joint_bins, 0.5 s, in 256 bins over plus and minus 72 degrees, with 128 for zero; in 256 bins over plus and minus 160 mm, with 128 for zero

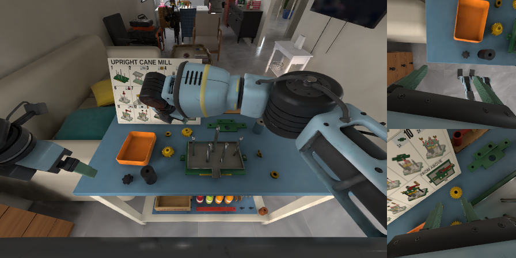R joints 118 -6 -99 70 69 -87 101, 583 61 126, 42 -18 -89, -40 -92 -1, 44. L joints 117 80 -80 143 93 -92 53, 342 311 185, 16 -2 -99, -18 -98 -1, 110. Torso joints 423. Base. Head 0 48. Camera 184 0 510, 67 0 -74, 0 -100 0

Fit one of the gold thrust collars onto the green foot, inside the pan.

120 120 112 126 103 156 116 103 128 128 128 128 128 128 128 255 129 128 128 128 128 128
